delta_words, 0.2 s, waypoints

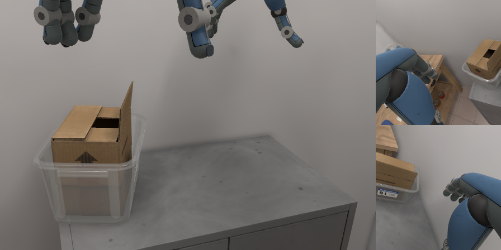R 162 192 1028, -1 100 -1, -91 0 40, 154, tips 27 -45 179, 37 191 182, 7 192 183, -22 193 177. L -66 91 521, 0 100 0, 91 0 -42, 154, tips 26 17 196, 37 -167 198, 7 -168 200, -22 -169 194. Camera 581, 1 39 92, 100 -3 0

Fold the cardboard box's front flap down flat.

R left 40 down 18 near 31 tipnear 3 ccw 7 tipleft 2t500511507i500487510m500487510r500487510 L right 0 tipaway 0
